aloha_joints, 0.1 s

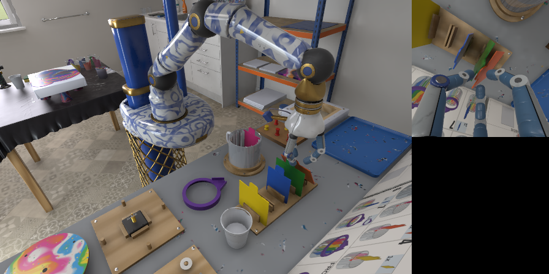R joints -7 44 -1 66 0 70 -81, 634 64 137, 0 0 -100, 5 100 0, 25, tips 0 -20 147, 18 10 146, -18 10 146. Torso joints 508. Camera 887 -426 570, -66 49 -56, 63 77 -7
[-0.117, 0.769, -0.010, 1.149, 0.005, 1.220, -1.411, 0.18, 0.000, -0.020, 0.147, 0.018, 0.010, 0.146, -0.018, 0.010, 0.146, 0.508]

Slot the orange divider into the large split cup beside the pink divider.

[-0.126, 0.773, -0.009, 1.142, 0.005, 1.223, -1.402, 0.18, 0.000, -0.020, 0.146, 0.017, 0.010, 0.146, -0.018, 0.011, 0.146, 0.508]
